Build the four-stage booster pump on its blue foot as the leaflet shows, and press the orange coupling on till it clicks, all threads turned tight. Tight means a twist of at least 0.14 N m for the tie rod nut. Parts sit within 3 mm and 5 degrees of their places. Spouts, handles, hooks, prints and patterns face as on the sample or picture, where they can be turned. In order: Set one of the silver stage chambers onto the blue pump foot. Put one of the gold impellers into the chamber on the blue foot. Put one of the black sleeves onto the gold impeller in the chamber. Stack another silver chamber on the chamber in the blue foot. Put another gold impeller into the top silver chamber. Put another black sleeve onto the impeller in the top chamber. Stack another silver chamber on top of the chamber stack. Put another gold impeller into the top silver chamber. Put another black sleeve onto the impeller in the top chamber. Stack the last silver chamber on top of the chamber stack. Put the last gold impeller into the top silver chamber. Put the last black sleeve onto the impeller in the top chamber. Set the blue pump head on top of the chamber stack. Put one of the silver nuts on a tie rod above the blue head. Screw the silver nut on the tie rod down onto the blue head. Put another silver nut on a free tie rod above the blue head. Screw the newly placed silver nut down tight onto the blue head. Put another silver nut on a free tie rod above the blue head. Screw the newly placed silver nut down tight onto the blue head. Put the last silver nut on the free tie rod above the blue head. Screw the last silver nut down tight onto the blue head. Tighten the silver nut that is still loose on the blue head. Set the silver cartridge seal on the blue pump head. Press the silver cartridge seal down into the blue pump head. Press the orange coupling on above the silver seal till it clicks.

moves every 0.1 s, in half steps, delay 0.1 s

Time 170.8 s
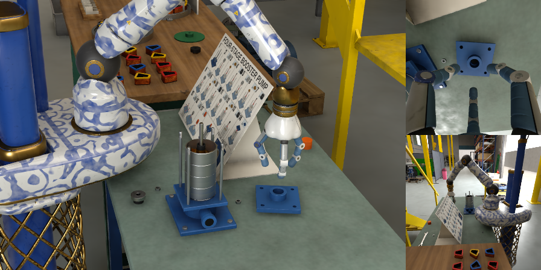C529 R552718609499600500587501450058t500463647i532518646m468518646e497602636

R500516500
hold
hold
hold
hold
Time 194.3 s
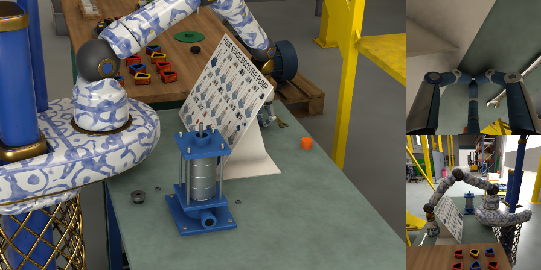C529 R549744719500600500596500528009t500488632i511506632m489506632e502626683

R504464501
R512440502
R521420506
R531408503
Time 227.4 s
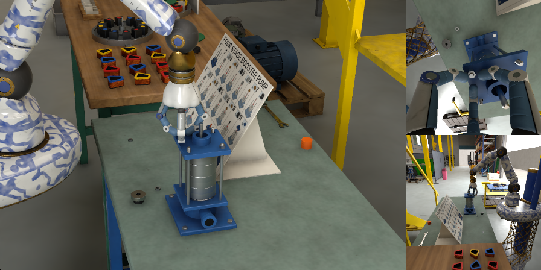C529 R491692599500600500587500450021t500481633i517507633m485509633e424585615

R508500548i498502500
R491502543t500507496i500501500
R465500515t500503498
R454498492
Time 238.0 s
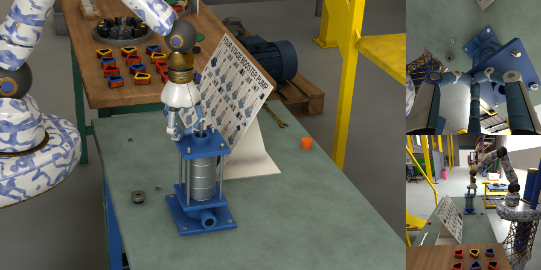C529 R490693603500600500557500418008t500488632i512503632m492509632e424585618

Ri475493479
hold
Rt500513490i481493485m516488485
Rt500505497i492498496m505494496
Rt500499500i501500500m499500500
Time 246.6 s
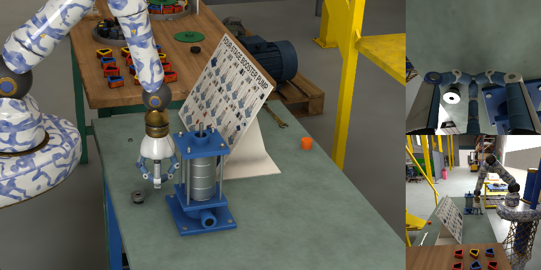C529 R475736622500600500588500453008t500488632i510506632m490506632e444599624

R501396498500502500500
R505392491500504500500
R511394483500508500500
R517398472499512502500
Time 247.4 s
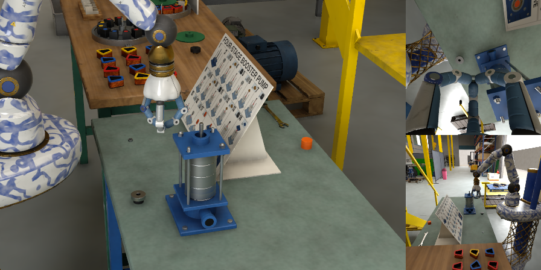C529 R480692613500600500581500441008t500488632i510506632m490506632e414581618

R536426430500530500500
R538434424500532500500
R542446419500532500500
R544476420499532502500
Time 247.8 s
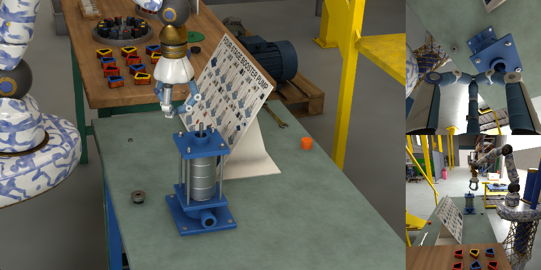C529 R487675598501600501566500425008t500488632i510506632m490506632e414581615

R538508429497528501500
R525534456498518499500
R508550484
R499552496
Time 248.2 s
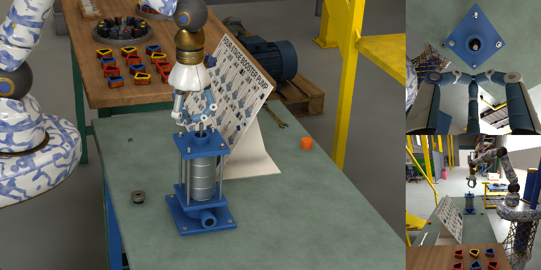C529 R495675584500600500551500414008t500488632i510506632m490506632e424585613

R498546499
R500538500
R499528502
R499516502500502500500
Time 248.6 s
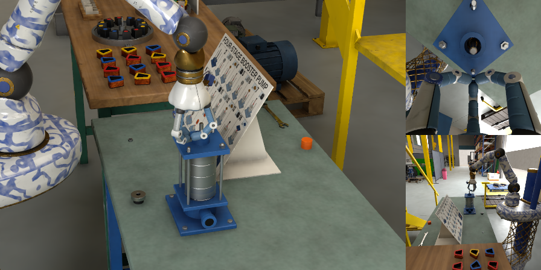C529 R495686583500600500550500414008t500488632i510506632m490506632e428587612

hold
hold
hold
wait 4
R498504499
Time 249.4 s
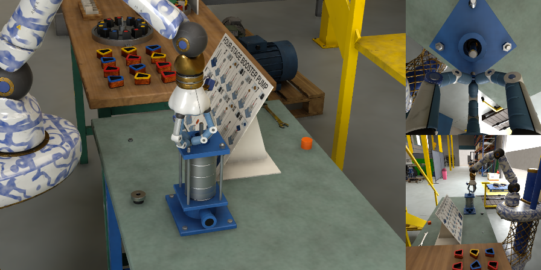C529 R495688583500600500550500413008t500488632i510506632m490506632e429587613

R498506499
R498508499
R500508500
R500508500
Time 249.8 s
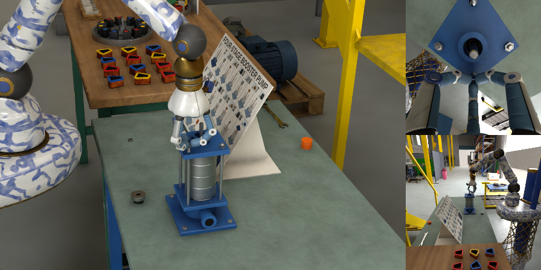C529 R495689583500600500549500413008t500488632i510506632m490506632e429588612

R500506500
R500506500
R500508500
R500508500
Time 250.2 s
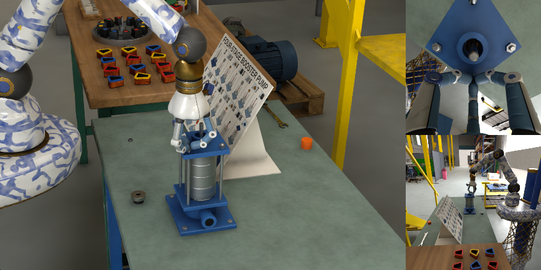C529 R495691583500600500550500413008t500488632i510506632m490506632e430588612

R500506500
R500500500
hold
hold
hold
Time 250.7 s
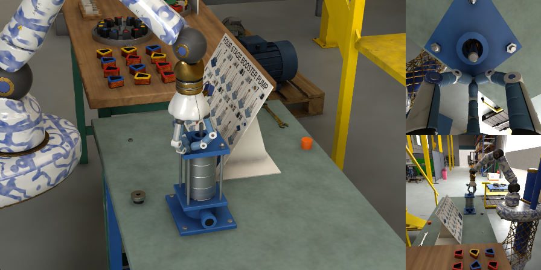C529 R495691583500600500550500413008t500488632i511506632m490506632e430588612

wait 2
Rt500501499i497499498m502498498
Rt500501500i499500500m501500500
Rt500499500i501500500m499500500
Rt500498500i502501500m498501500
Rt500497500i503502500m497502500
Rt500496500i503502500m496502500
Ri503502501
Rt500498501m498501501
Rt500499501m499501501
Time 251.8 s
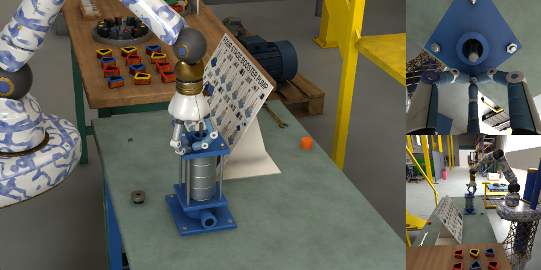C529 R495691583500600500550500413017t500484632i514508632m486508632e430588612

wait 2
R500500500
R502504501
R502508501
R500508500
R500508500499500497500
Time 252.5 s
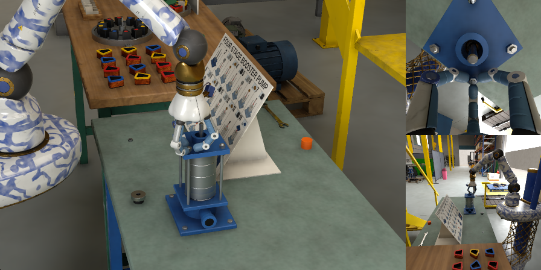C529 R495692583500600500550500413018t500483633i515509633m485508633e431589612

R500508500
R500500500500500500500
R500498500t500499500
Rt500499500
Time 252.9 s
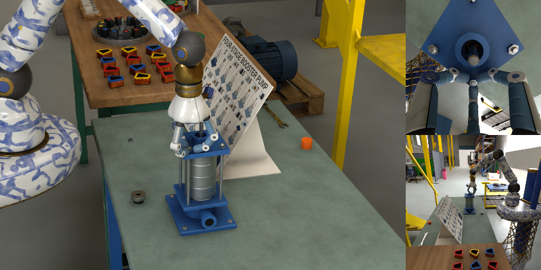C529 R495693583501600500550499413018t500483632i515509632m485508632e431588612

hold
hold
hold
R493494512
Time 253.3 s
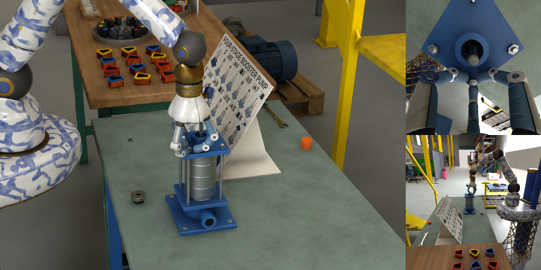C529 R495693583501600500550499413019t500482632i515509633m485509633e431588612

R484490520
R478494503
R479500475
R499502461
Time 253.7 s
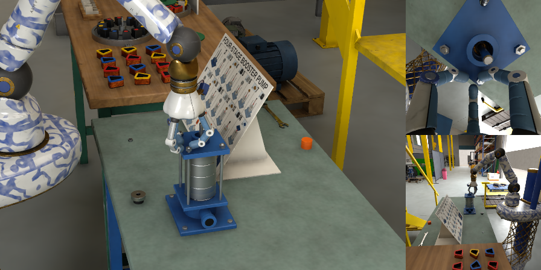C529 R492691585501600500550499413021t500482632i519507633m485509633e428587613

R520502463i494502499
R537502479i491505498
R541502511i495503499
R533502538t500504499i498502500
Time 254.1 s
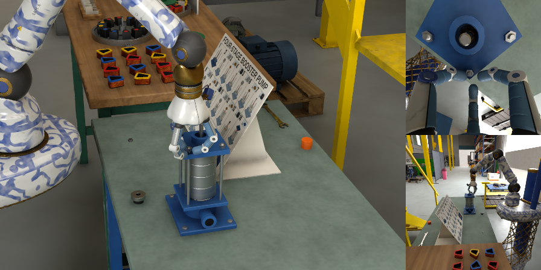C529 R494691579500600500550500413022t500478634i516507632m485509633e431589611

R518504545t500508497i500501500
R478500530
R456498516t500501500
R458502493t500499500m499493499
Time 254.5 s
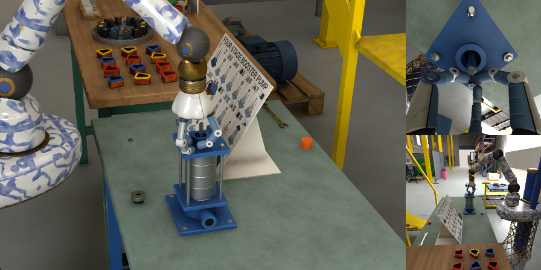C529 R496691586501600499550499413021t500484632i515509632m488519633e431588614

R469502474m498488499
R497500461i499500500m499495499
R519502460i494501499m499498500
R533502478i492501498
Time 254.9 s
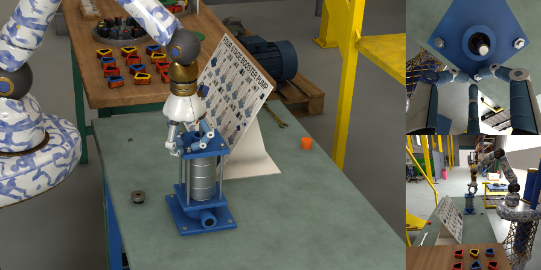C529 R493692581501600500550499413022t500483632i521507634m485508632e428587612

R539500510i495501498m500501500
R536500536i499501499
R528502553t500504499i500501500
R489504536t500505498
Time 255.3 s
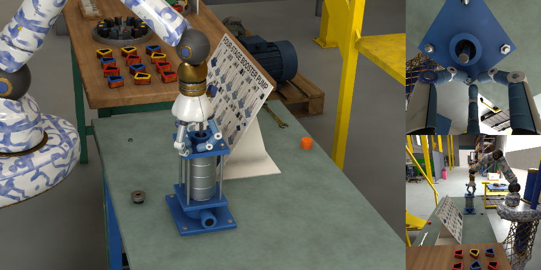C529 R498692584501600500550499413020t500481633i514509632m485509633e432590612

R458498517t500501499
R455500494m501494499
R471500475t500499500m502492498
R497500461m501496499
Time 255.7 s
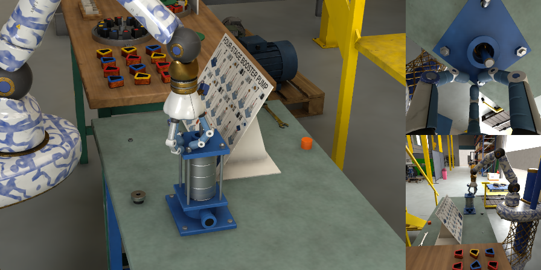C529 R492692585501600500550499413021t500483632i518508633m485511633e428587614

R518502457i496501500m500498500
R534502476i491506498
R540500506
R536500534i498501499
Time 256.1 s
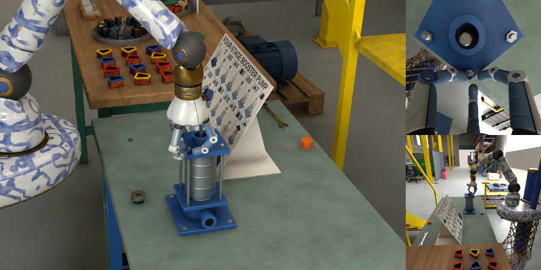C529 R494692579500600500550500413021t500479633i516508633m485508633e432589611

R530502553t500504499
R492504540t500506498
R459498519t500501500m501498499
R455500496
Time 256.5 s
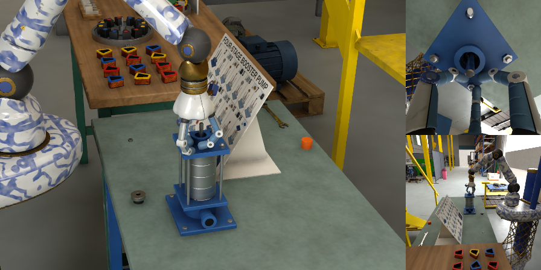C529 R496692586501600499550499413022t500483632i515509632m487518634e431589614

R468500478m500489498
R495500460m501496499
R516502457m500499500
R532502475i493502498
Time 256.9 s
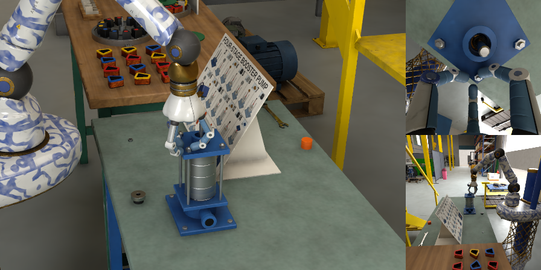C529 R493692582501600500550499413022t500483633i521506634m485508632e428587613

R539500504i495501499
R535498532i499501500
R530502551t500505498
R491504537t500506497
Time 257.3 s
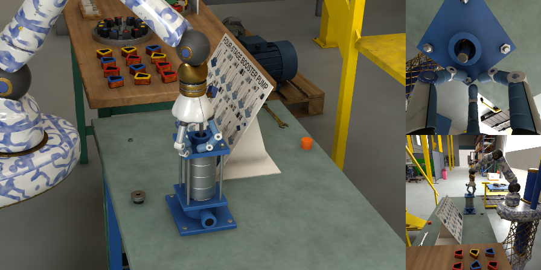C529 R498692583501600500550499413020t500481634i515509632m485508633e433590612

R459498519t500501499
R456498499m501495498
R467500480m501491498
R493500461
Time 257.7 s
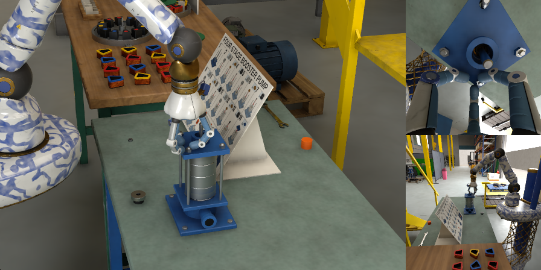C529 R492692586501600500550499413021t500483632i517509633m485510633e428587614

R514502456i495501499m500499500
R530502475i491503498
R539500504
R538498531t500501500i499500499
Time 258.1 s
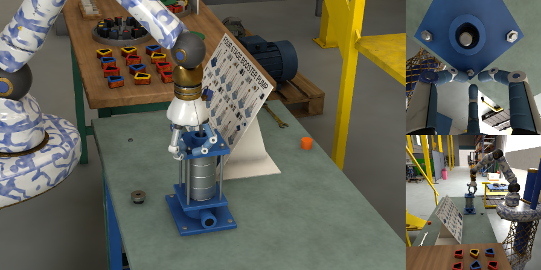C529 R494692579500600500550500413020t500481633i515509633m485509632e431589611

R533502550t500503499
R514502554t500504499i501500500
R470502525
R454498498t500501500m502495499
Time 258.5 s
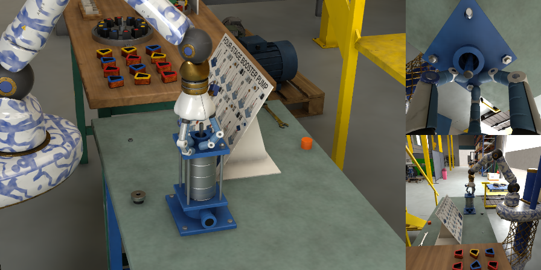C529 R497692586501600499550499413022t500483632i515509632m486518634e432589614

R461500479t500499500m500488498
R490500464
R511500457m500498499
R530500470i492505499
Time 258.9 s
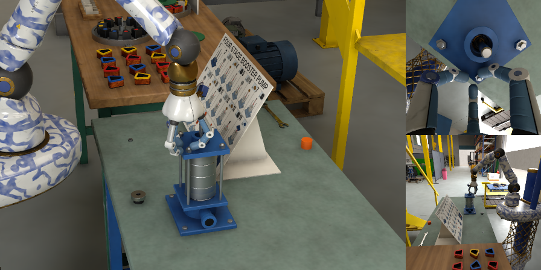C529 R492692582501600500550499413022t500482633i523504634m485508632e428587613

R541500498i493503498m499501500
R537500528t500502500i498500500
R534502548
R503504544t500507497
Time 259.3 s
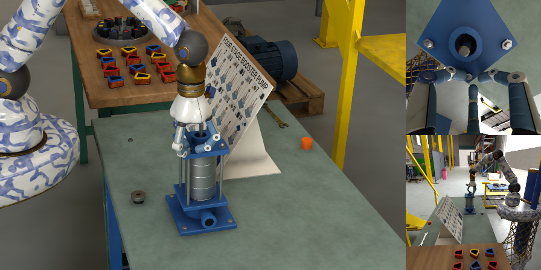C529 R498692583501600500550500413020t500480634i514509632m485508632e433590612

R464500523t500502499
R451500501m500496500
R456502480t500499501m496491501
R478500467m495488501
